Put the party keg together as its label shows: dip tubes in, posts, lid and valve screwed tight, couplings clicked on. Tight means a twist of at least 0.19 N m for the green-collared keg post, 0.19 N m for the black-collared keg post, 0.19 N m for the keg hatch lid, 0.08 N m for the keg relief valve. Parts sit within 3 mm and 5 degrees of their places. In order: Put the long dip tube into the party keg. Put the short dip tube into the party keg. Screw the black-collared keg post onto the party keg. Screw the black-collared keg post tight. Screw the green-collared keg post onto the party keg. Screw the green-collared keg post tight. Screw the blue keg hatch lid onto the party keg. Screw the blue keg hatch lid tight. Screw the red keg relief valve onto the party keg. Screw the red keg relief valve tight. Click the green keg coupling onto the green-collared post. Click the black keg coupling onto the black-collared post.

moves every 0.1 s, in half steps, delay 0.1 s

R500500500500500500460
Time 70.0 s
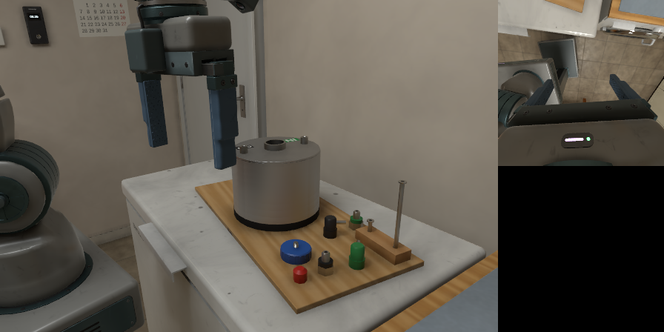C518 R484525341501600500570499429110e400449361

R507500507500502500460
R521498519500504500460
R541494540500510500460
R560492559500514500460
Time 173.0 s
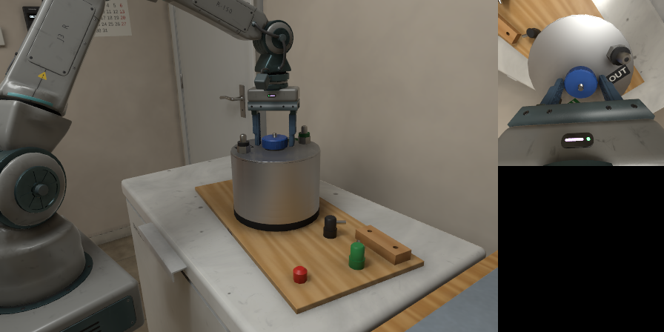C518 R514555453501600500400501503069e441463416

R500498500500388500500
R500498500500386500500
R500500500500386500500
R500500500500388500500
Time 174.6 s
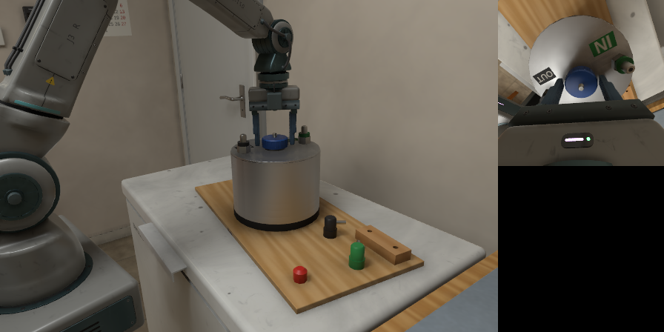C518 R514555453501600501600499509069e452461400

R500500500500386500500
R500500500500388500500
R498500500500388500500
R500500500500386500500
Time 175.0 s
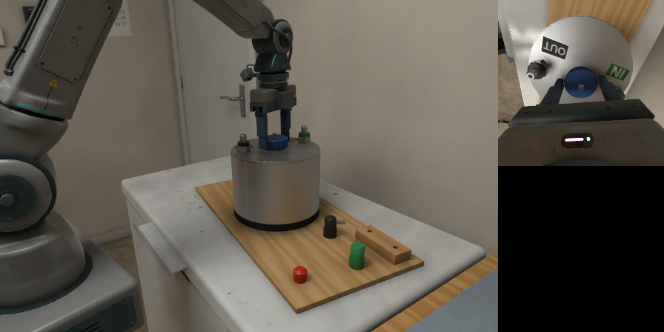C518 R514554453501600501560499580069e455461397

R500500498500386500500
R500500498500390500500
R500500500500426500500
R500500500500470500500
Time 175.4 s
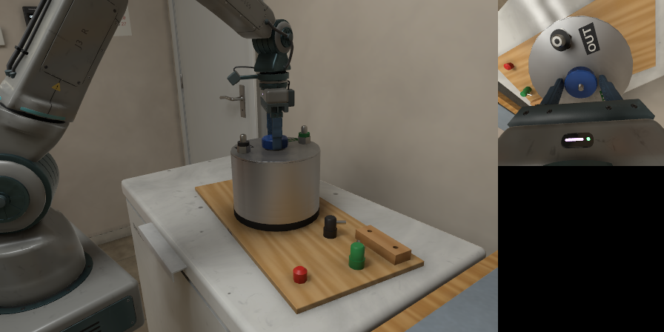C518 R513555453501600500480500598069e459462393

hold
hold
R500500500500500500460
R500500500500500500460
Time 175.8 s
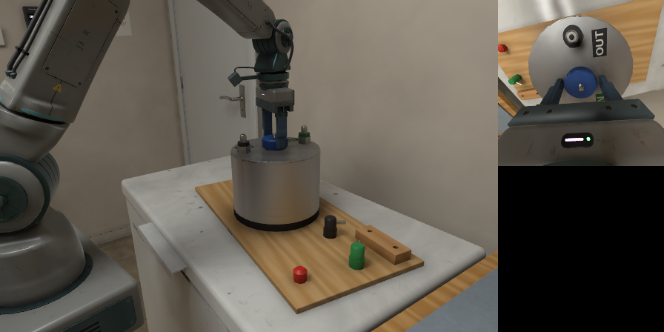C518 R514555453501600500467500595066e459462392

R500500502500500500490
R500500502500500500490
R500500500500502500490
R500500500500524500500
R500500500500554500500
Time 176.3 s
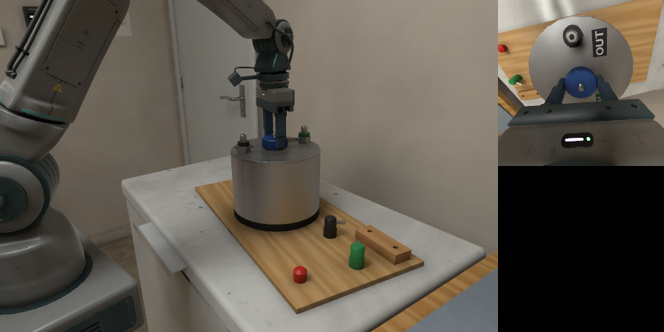C518 R514555453501600500474500597059e459462392

R500500500500582500500
R500500500500602500500
R500500500500610500500
R500500500500612500500
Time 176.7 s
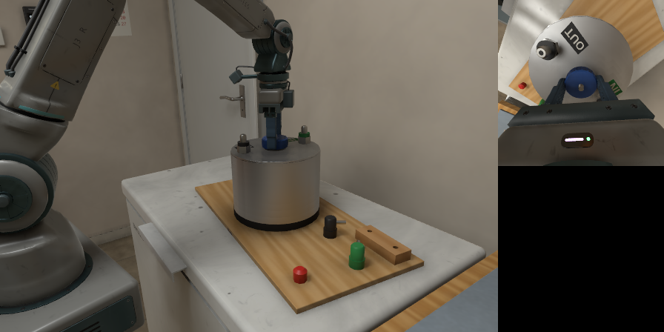C518 R514555453501600501533499594059e457462395

R500500500500614500500
R500500500500614500500
R500500498500612500500
R500500498500612500500
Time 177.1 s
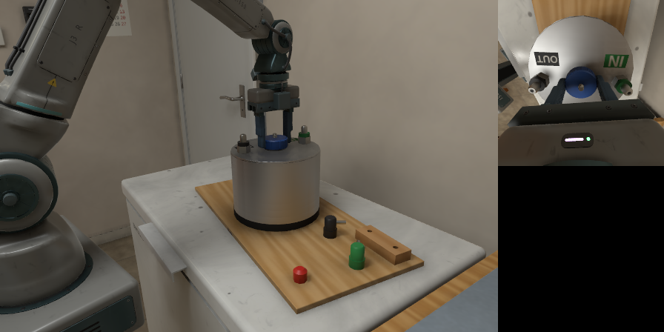C518 R514555453501600501592499539059e454461399

R500500498500614500500
R500500498500614500500
R500500498500612500500
R498500498500612500500
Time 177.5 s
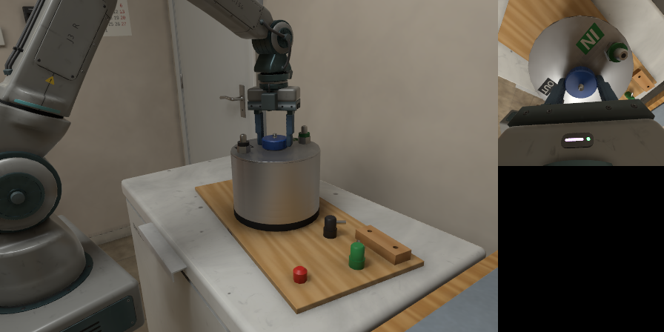C518 R514555453501600500585499448059e450461403

R498500498500612500500
R498500498500612500500
R498500498500614500500
R498500498500614500500
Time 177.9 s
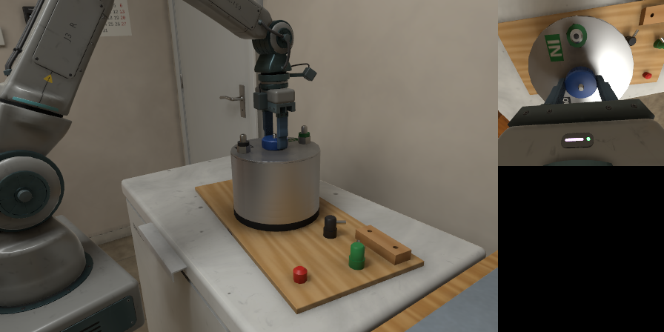C518 R514555453501600500518500402059e447461407

R498500498500612500500e481502523
R498500500500612500500
R498500500500612500500
R498500500500612500500
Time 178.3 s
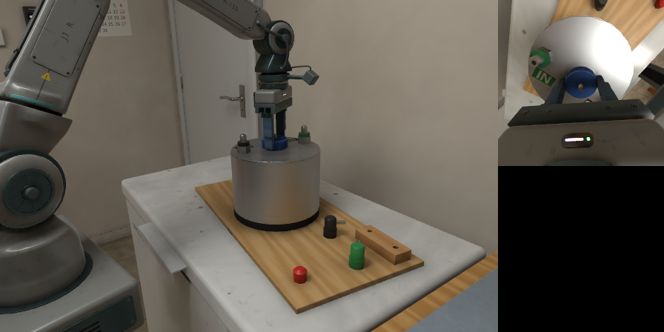C518 R514555453501600500448500415059e445462411

R498500500500614500500
R498500500500614500500
R498500500500612500500
R500500502500612498500
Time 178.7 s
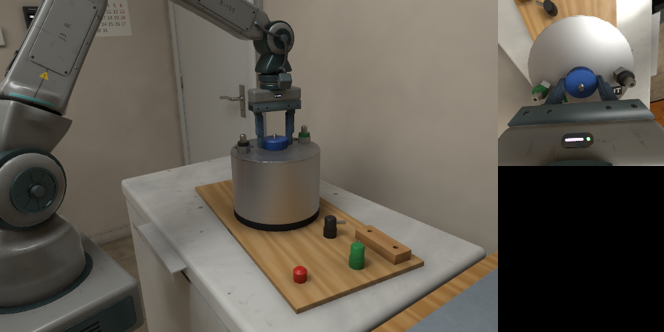C518 R514555453500600500402500482059e442463415

R500500502500612498500
R500500502500610500500
R500500502500576500500
R500500502500530498500
